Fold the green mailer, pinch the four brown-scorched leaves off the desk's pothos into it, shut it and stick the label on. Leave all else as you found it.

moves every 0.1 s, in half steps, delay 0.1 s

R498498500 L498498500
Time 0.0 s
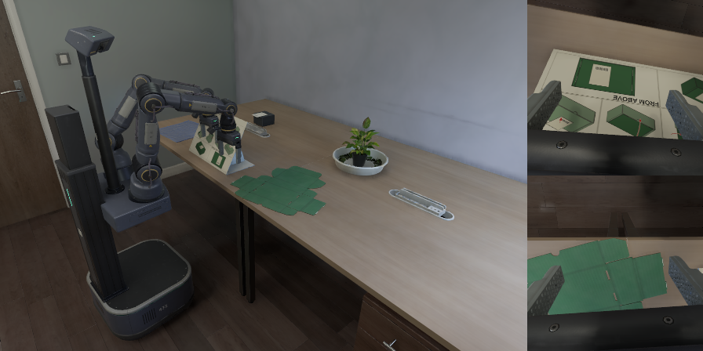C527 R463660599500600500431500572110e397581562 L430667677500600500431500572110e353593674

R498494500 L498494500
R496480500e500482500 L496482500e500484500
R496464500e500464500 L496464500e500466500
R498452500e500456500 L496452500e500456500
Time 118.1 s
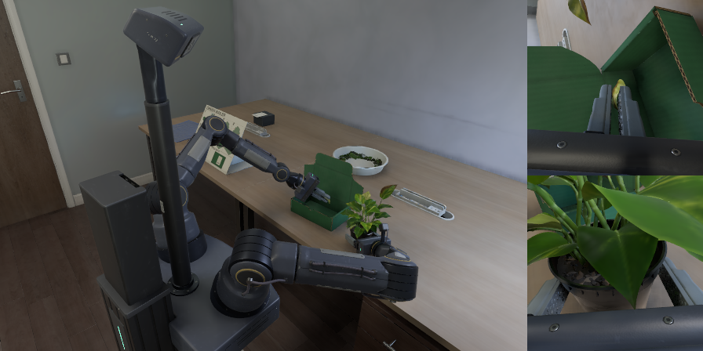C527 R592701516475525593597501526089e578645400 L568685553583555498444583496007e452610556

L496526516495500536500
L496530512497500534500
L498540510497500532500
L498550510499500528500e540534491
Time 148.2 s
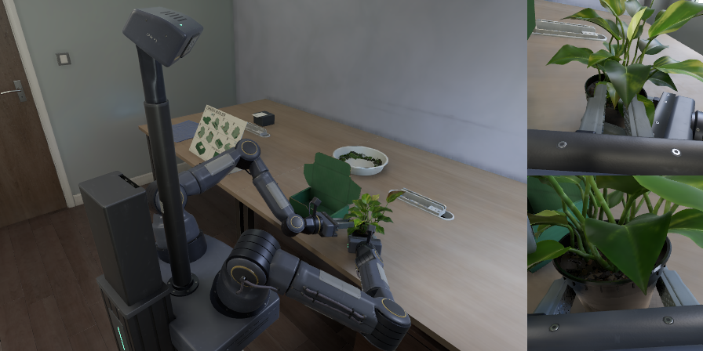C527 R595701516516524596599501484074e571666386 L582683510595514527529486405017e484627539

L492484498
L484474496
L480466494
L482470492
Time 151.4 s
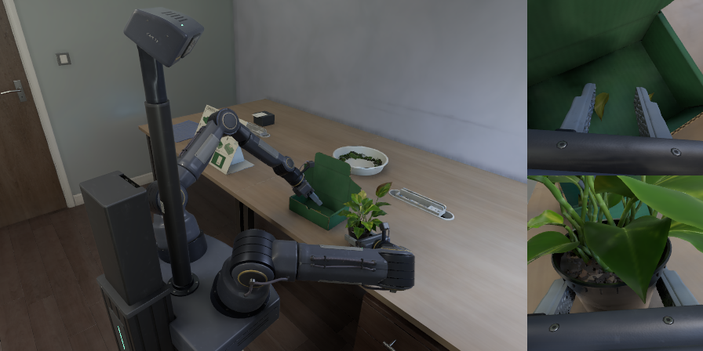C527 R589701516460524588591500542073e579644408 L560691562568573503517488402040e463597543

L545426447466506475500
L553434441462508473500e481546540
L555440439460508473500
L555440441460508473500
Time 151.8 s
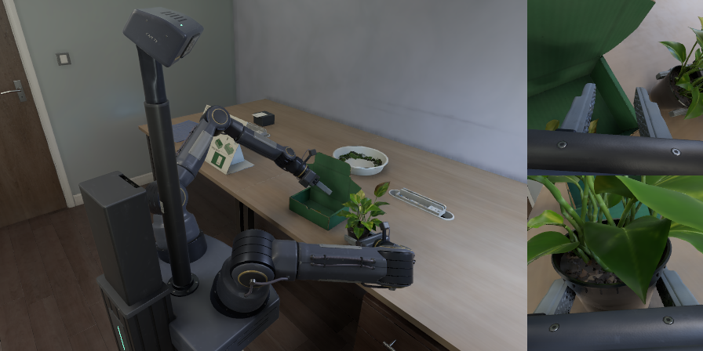C527 R588701516457524587590500544073e579644409 L568676552578561487510467406040e456600549

L557440441462508473500
L555440441463508471500
L555438439461508471500
L549444447462508475500
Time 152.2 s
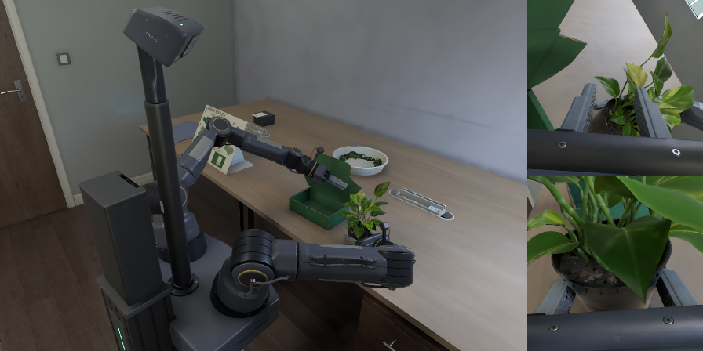C527 R588701516457524587590500544073e579644409 L582661538587535466494438421040e458612554

L529464467476506484500
L508486488
hold
hold
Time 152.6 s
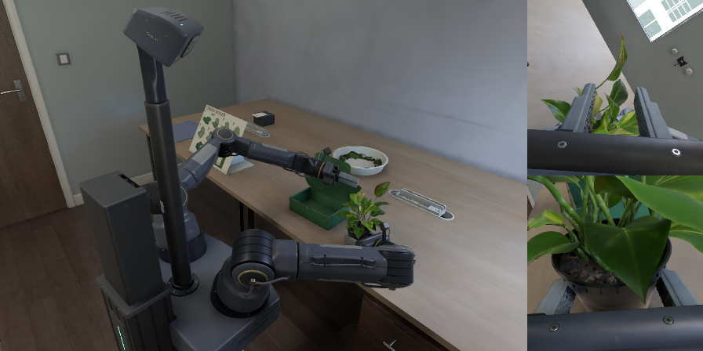C527 R588701516457524587590500544073e579644409 L590653530589517458483427434040e462622555

hold
hold
L536500487
L575500473
L589504464
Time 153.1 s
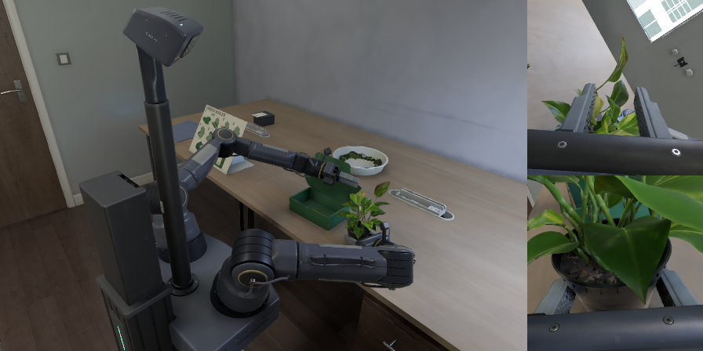C527 R588701516457525587590500544073e579644409 L590654531589517458483427434040e464622553

L575506467
L559508473
L538506483
L518502492
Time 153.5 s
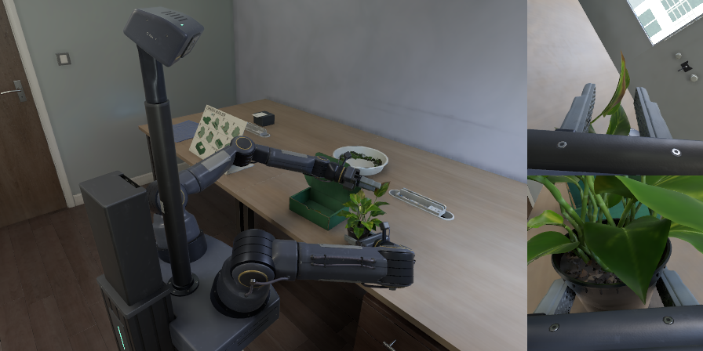C527 R588701516457525587590500544073e579644409 L609655523589517457482427434040e481626542

L502498496
hold
L496498500500498500497
L498498500500498500497
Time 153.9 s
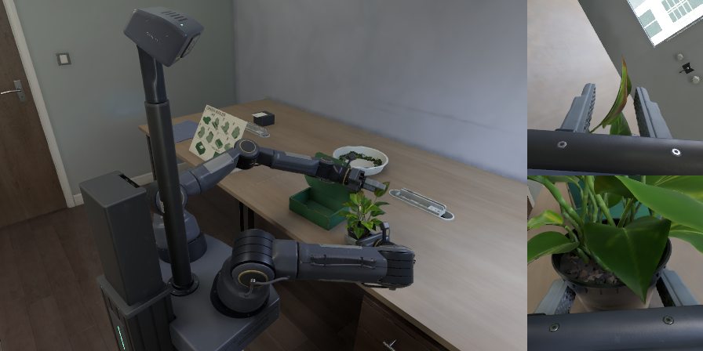C527 R588701516457525587590500544073e579644409 L612656522589517458483427434040e483627540

L498498502500500500500
hold
hold
L496498498500500500497
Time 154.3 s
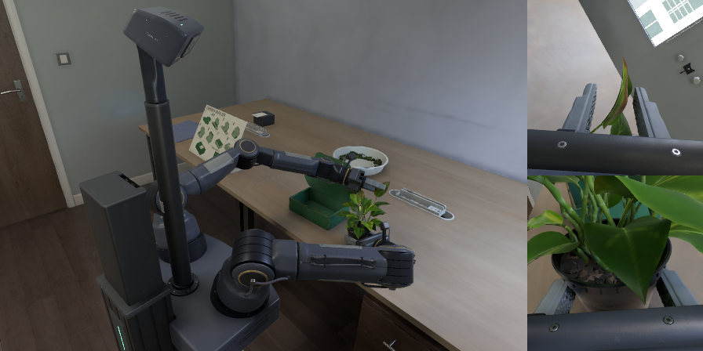C527 R588701516457525587590500544073e579644409 L612656522589517458483427434037e483627540

hold
L498498502500500500497
L498498502
L496498500500500500497
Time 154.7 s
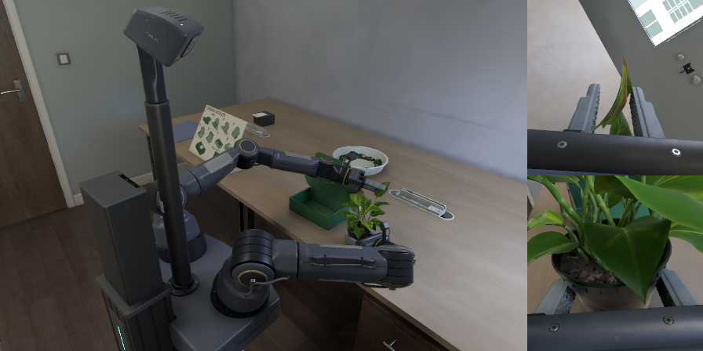C527 R588701516457525587590500544073e579644409 L612656522589517458483427434031e483627540

hold
L498496500500500498497
L498498500
L496498500500500500497
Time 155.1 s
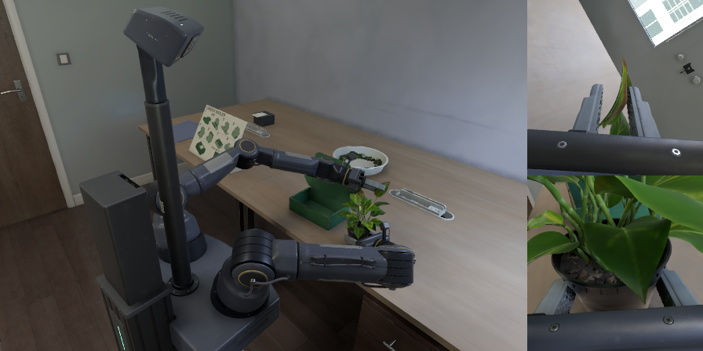C527 R588701516457525587590500544073e579644409 L612656522589517458483427434025e483627540

L496498500
L498498500500500500497
hold
L498498500500500500497
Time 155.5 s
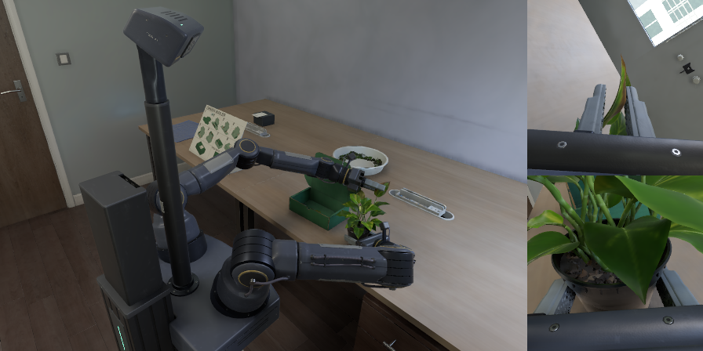C527 R588701516457525587590500544073e579644409 L612656522589517458483427434019e483627540

L496498500
L496498500500500500497
hold
L498498500500500500497
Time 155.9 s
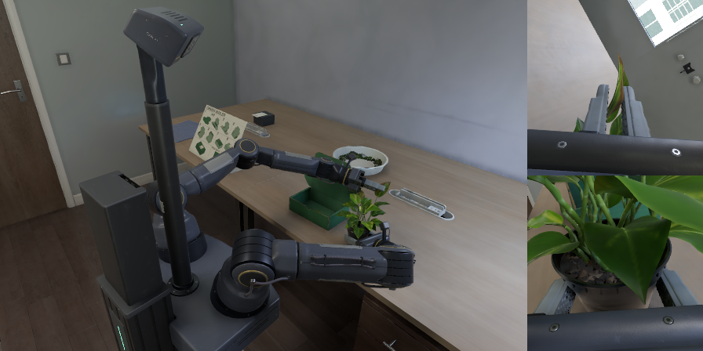C527 R588701516457525587590500544073e579644409 L612656522589517458483427434013e483627540

hold
L496498500500500500497
hold
hold
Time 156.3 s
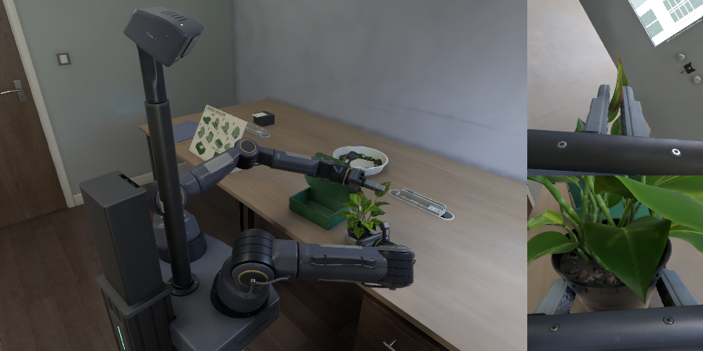C527 R588701516457525587590500544073e579644409 L612656522589518458483427434011e483627539

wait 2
L498486502e500502500
L500474504e502494496
L500464508498498498497
L500456508498498498500
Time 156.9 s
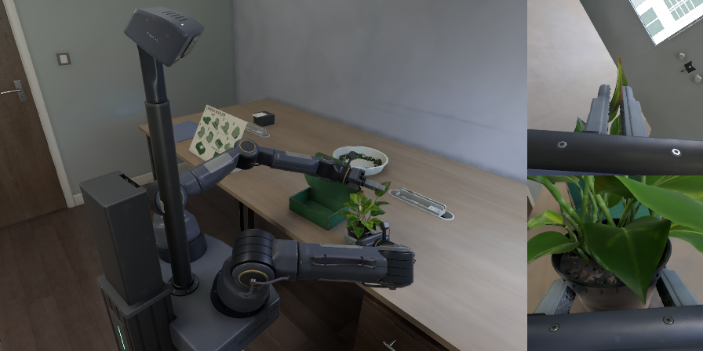C527 R588701517457524587590500544073e579644409 L612655522589518458483427433010e483627540

L498476504
hold
hold
hold
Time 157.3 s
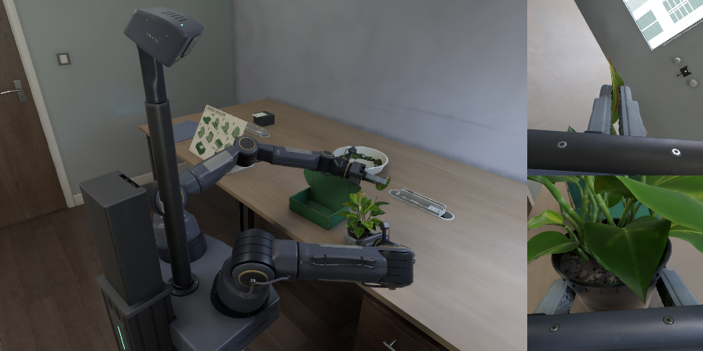C527 R588701517457525587590500544073e579644409 L612650523589518458483427434007e483624539

R498498500500500500500 L496498500500500500505
hold
hold
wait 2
R496500500 L498498500500500500497
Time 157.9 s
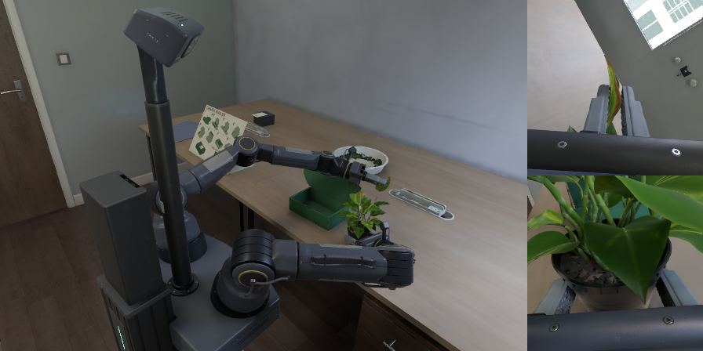C527 R588701517457525587590500544073e579644409 L612650523589518458483427434012e483624539

R494502500498500500500
hold
hold
hold
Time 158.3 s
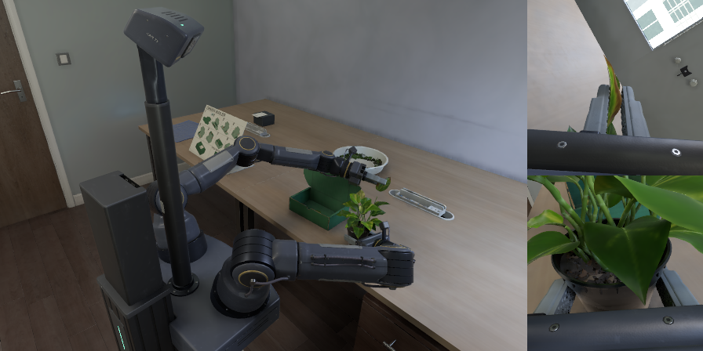C527 R588701517458525587590500544073e579644409 L613650523589518458483427434008e483624539

hold
L498496500
hold
hold
hold
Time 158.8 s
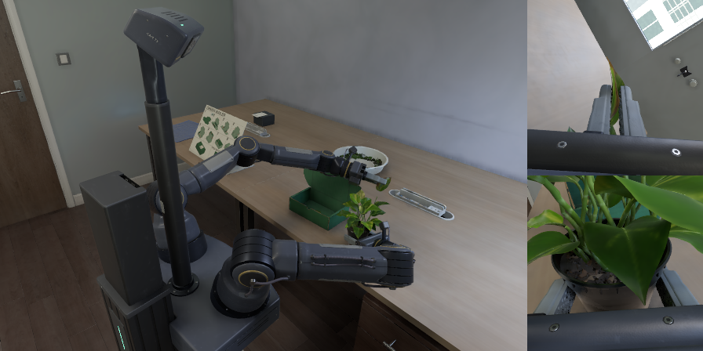C527 R588701517458525587590500544073e579644409 L613649523589518458483427434008e484624539

L486500504
L474500510
L466498517
L460500519
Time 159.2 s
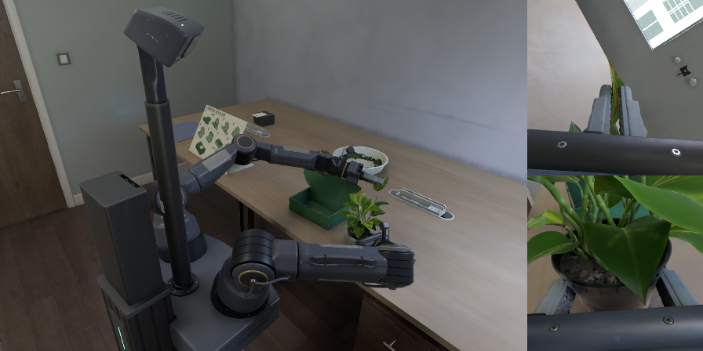C527 R588701517458525587590500544073e579644409 L610650525589518458483427434008e481623541

L450502523
L437502529
L429502533
L431502533
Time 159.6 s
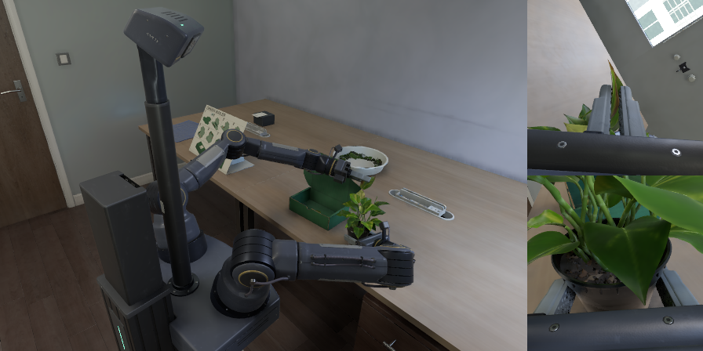C527 R588701517458525587590500544073e579644409 L598650530589518459484427433008e471621549

R494500500 L433504533
R494498500500498502527 L433506533
L435512535
R494498500 L439522537
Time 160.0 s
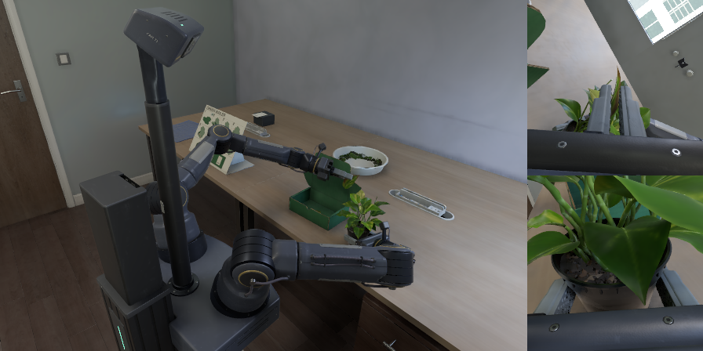C527 R588701517457525587590500544073e579644409 L584652538589518459484427433008e458619556

R494498500498500500500 L445532541e456528523
R498496494 L451538543e466532519
R515488468 L457542541
R529482441 L461546541
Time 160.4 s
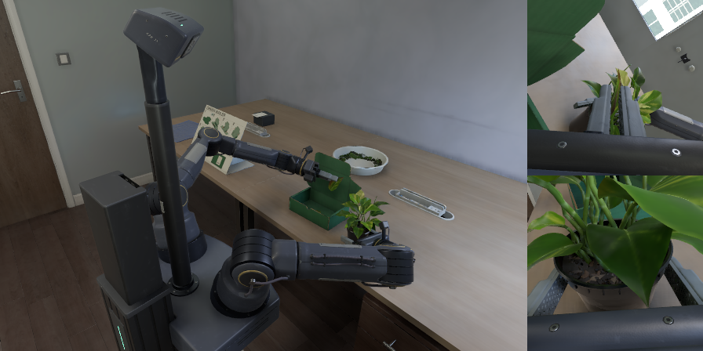C527 R587701516457525587590500545100e579643409 L574658546589518458483427434008e447624561

R537476425500502500500 L463550541502502500500
R535476425 L465550539506504502500
R533478427500500498500 L467552539514504506500
R531480433 L469554535522508510500
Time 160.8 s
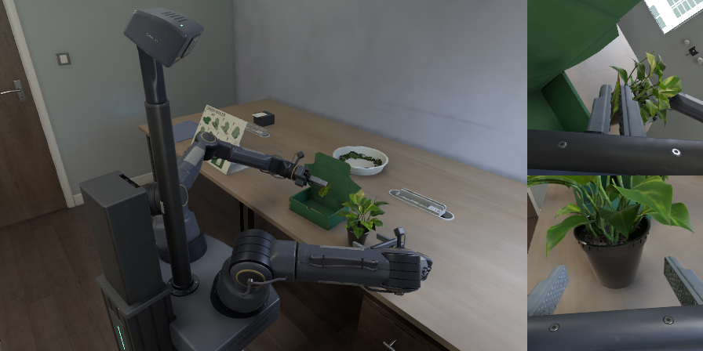C527 R596696500458526587590500544100e579638400 L565671556588520457483429432008e443629563

R521486456 L477550530528512513500
R506492484500500500500 L486540520532512515500
L490534514536512517500
L492528510536512517500
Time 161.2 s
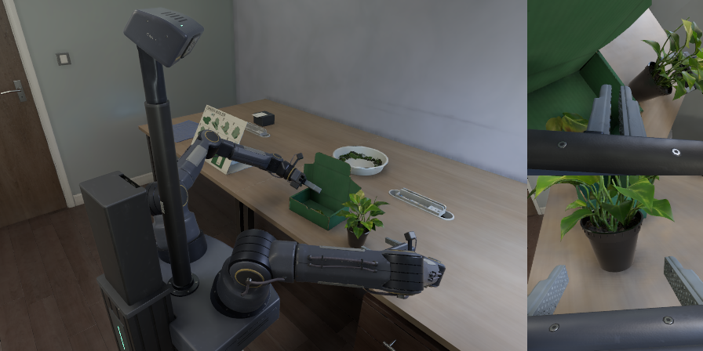C527 R600694492458526587590500544100e578636395 L561680561583535456483441421008e445627562

L496524506536514515500
L498522506534514515500
L498524506534512517500
L498528504534512517500
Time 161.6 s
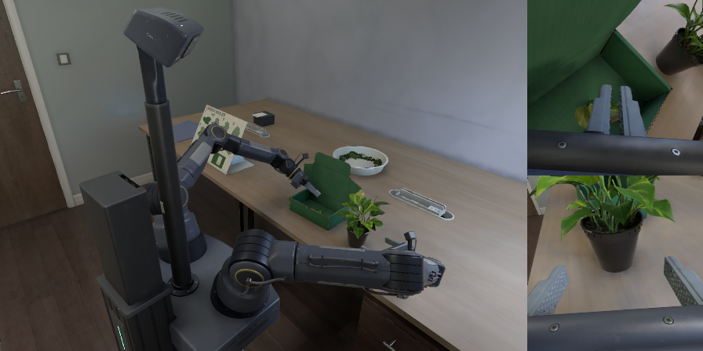C527 R600694493458526587590500544100e578636395 L560687564572558462480464409008e452620559

L500536506532510517500
L500544508528508519500e538498481
L502542506518506514500
L502534504510502510536
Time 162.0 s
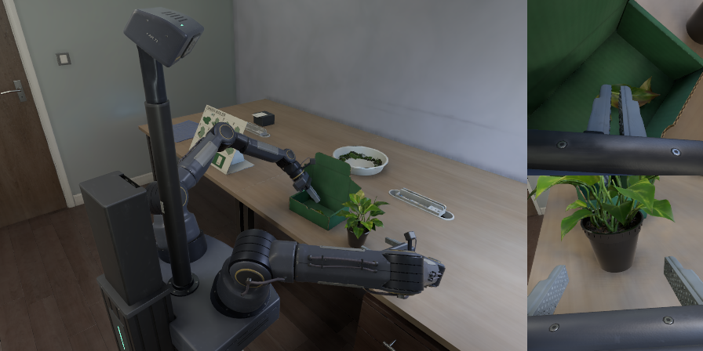C527 R600694493458526587590500544100e578635395 L561695565561574471476482404008e460616554

L500520502
L498504500
hold
hold
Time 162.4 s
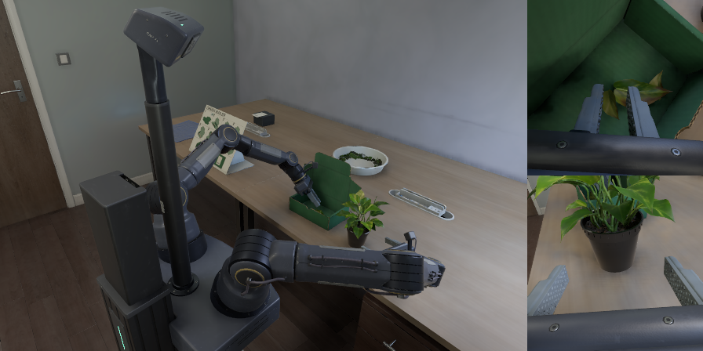C527 R600694493458526587590500544100e578635395 L561699565558577473477484404031e463618553

hold
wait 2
L498492498
L494454492498500494500
L490416478496498486540
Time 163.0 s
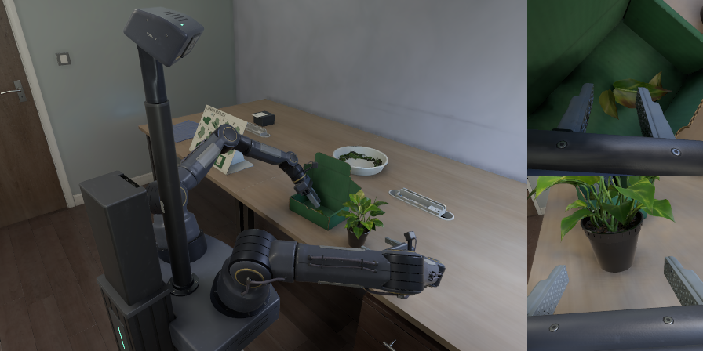C527 R600694493458526587590500544100e578635395 L561699565558577473477484404044e463617553

L493420450498488480540
L499448420502480476540
L506472402506474474540
L508486398508472474540
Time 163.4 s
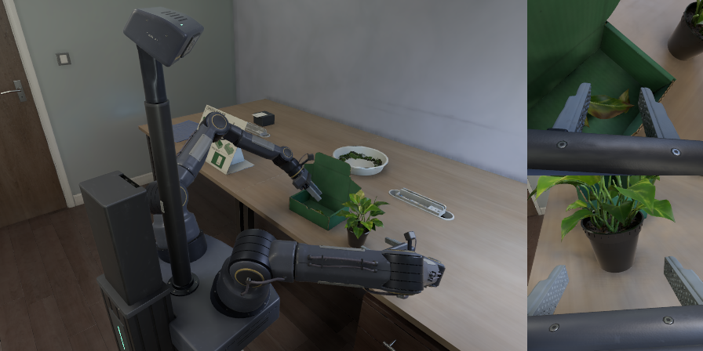C527 R600694493458526587590500544100e578636395 L561684555570568478483486402057e453604552

L508492398510472474535
L506492400510472474500
L506490398509472472500e544526493
L506490398509472472500
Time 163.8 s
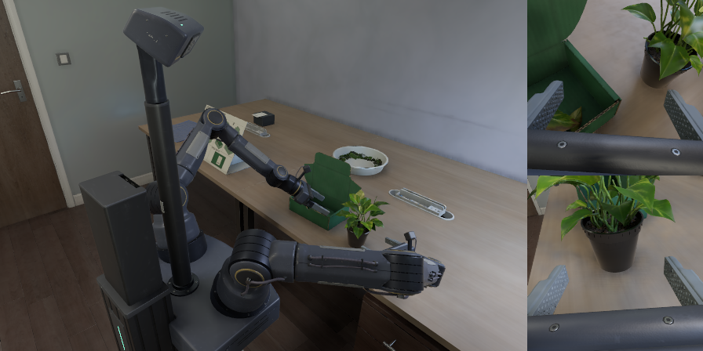C527 R600694493458526587590500544100e578636395 L563682533584554499502495400106e453603552

L508490400511472472500
L512496408510472474500
L527520432506478480500
L543538465504484486500
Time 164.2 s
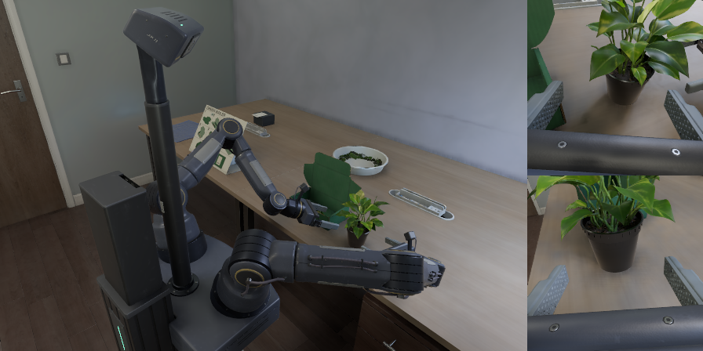C527 R600694493458526587590500544100e578636395 L565681511591536520522500402106e471612546

L530530489
L508510498502498496500
L498498502
L498498502500500500500
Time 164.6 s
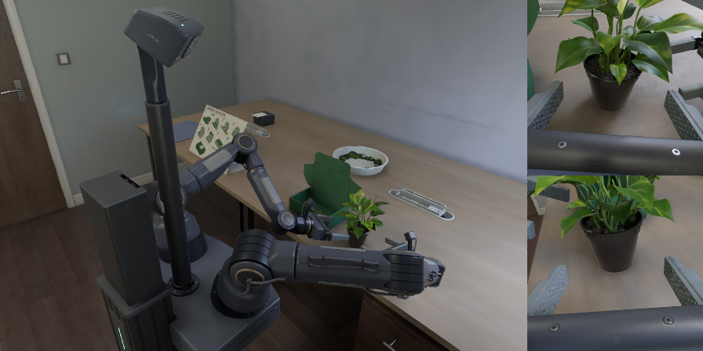C527 R600694493458526587590500544100e578635395 L571686506592529527529500404106e481622540

hold
L504500502
L532512511500498500500
L564526521
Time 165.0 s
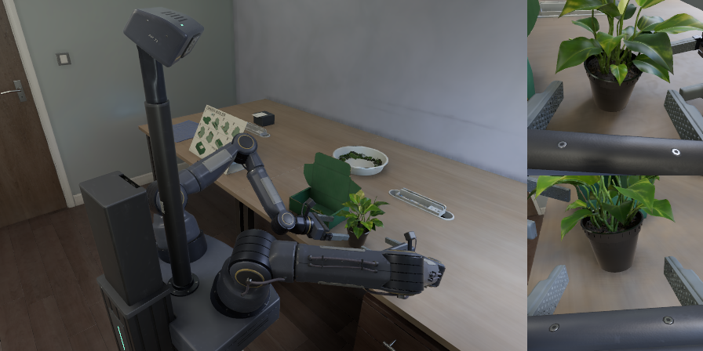C527 R600694493458526587590500544100e578635395 L572687506592529527529500404106e481622540

L578530525500498500500
L572526523e526530476
L554518517e522524478
L536510511e514518486
